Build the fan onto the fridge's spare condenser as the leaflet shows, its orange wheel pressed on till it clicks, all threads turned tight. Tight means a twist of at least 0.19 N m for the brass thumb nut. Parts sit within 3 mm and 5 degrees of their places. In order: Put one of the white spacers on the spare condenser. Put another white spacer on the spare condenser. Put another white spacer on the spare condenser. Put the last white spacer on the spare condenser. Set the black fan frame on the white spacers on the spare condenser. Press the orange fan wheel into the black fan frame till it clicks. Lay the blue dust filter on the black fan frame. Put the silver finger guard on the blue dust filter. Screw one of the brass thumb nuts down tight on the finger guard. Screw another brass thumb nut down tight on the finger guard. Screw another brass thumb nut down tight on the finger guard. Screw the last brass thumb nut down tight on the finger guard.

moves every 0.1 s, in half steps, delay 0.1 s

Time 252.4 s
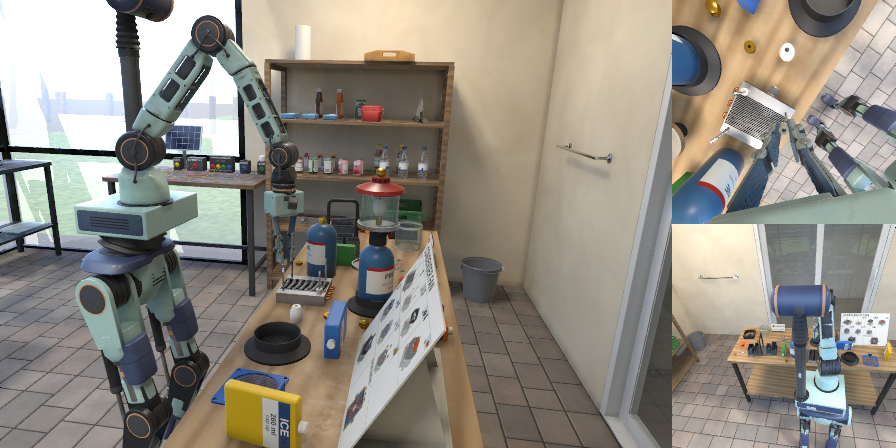C515 R464605561500600500419500442016e417461572

R498506498
R496506496
R498506496
R500508498
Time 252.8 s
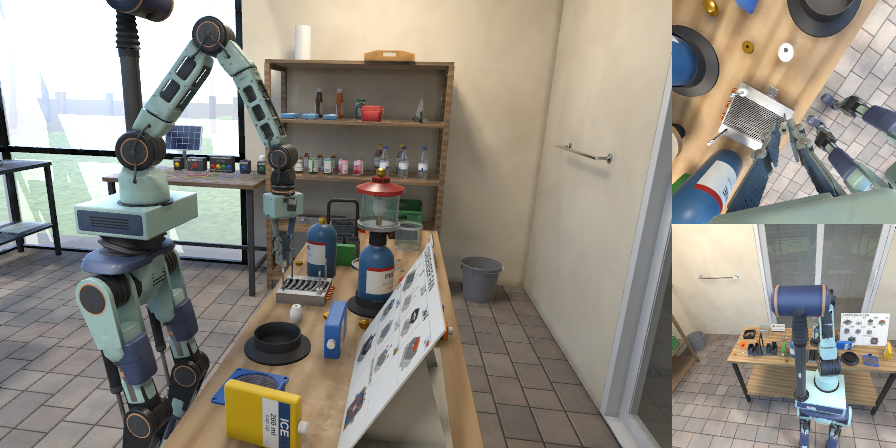C515 R463606560500600500419500442016e417461572

R500510500
R500512502
R500512500
R500510500
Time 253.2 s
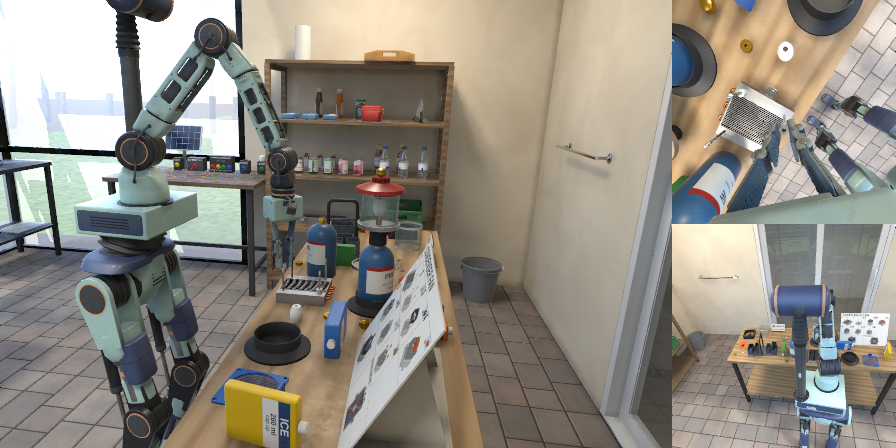C515 R463608560500600500419500442016e419462571

R500510500
R500510500
R500510500
R500510500
